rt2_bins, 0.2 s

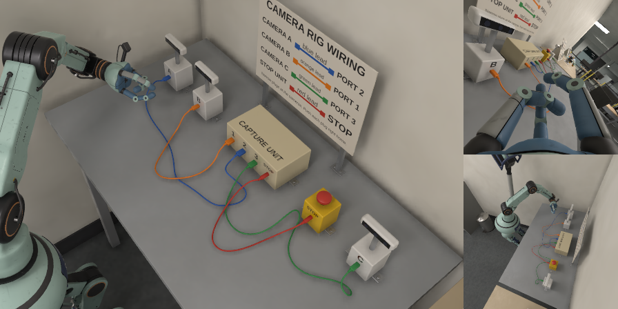R 490 189 1011, 47 -88 -5, -87 -48 12, 21, tips 0 28 102, 12 7 146, -12 7 147. Base. Camera 54 -809 2010, 37 51 -77, 81 -59 0

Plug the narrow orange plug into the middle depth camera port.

1 128 128 128 128 128 128 218 128 128 128 128 128 128 128 128 128 128 128 128
